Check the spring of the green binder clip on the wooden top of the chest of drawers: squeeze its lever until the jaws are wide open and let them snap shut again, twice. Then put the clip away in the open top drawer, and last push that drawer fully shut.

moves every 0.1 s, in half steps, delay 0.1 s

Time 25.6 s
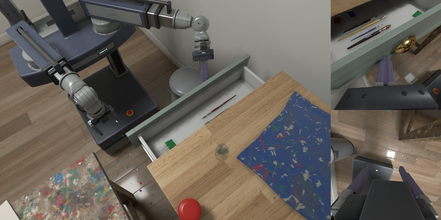C562 R413713346500600500430500428080e395651363 L521694379507569428401499490000e494651432

L546498436500478500500
L553498425500466500500
L559498420500460500500
L559498419500462500500
L559498420500470500500
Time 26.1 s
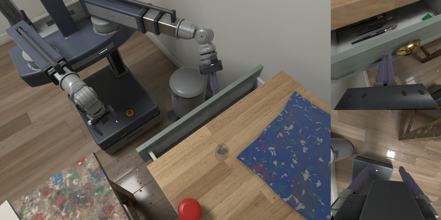C562 R413713345500600500430500428080e395651363 L532694362524569432406500466000e496651415

L552498429
L546498438500494500500
L535496454
L526496464
L513496481
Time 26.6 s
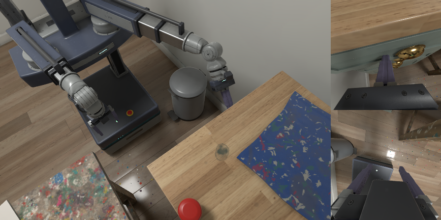C562 R414713345500600500430500428080e395651363 L544694346531570435410500457000e504651400

hold
hold
L498498501
hold
hold
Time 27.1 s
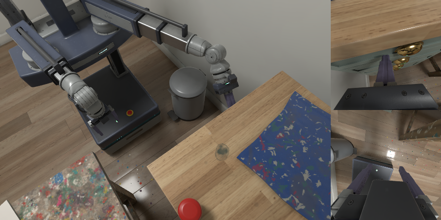C562 R414713345500600500430500428080e395651363 L545694345531569435410500457000e505651400

hold
L501498496
L504498493
L507498489
L507498489
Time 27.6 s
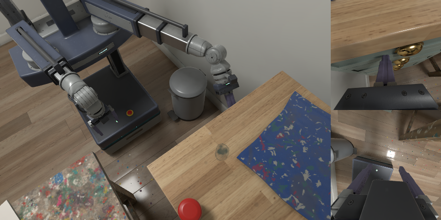C562 R414713345500600500430500428080e395651363 L546694344531570435410500457000e506651398

L507498489
L506498491
L506498491
L507498489
L508498486
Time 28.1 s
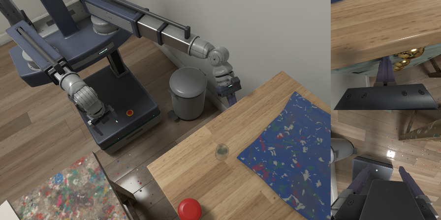C562 R414713346500600500430500428080e395651363 L547694342531570435410500457000e508651397

L500498500
L500498500
hold
hold
hold
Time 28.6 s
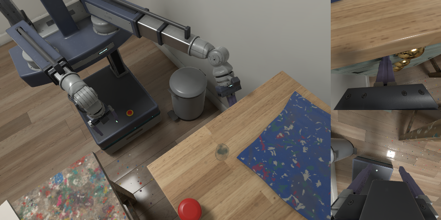C562 R414713345500600500430500428080e395651363 L547694342531570435410500457000e507651397

L501496498
L498496499
L491496512
L480496530498500499540
L466496549500500500540
L457498559500500500540
L455498560500500500540
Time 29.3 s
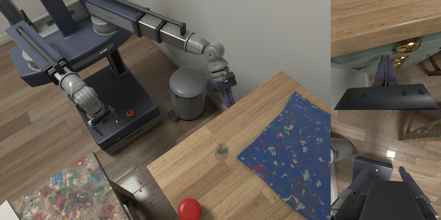C562 R414713345500600500430500428080e395651363 L541694350531569435410500457011e501651405

L458498557500500500540
L467498545500500500536
L477498531
hold
L497500505
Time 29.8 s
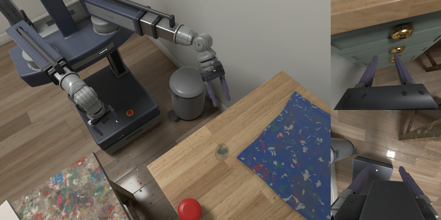C562 R414713346500600500430500428080e395651363 L534694360531569435410500457056e493651414

hold
hold
L498498499
hold
hold
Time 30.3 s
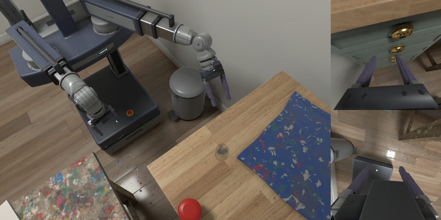C562 R414713345500600500430500428080e395651363 L534694360531569435410500457056e493651414

hold
hold
hold
hold
hold
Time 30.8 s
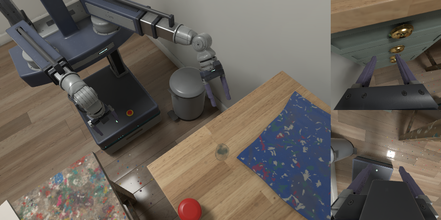C562 R414713345500600500430500428080e395651363 L534694360531569435410500457056e493651414

done
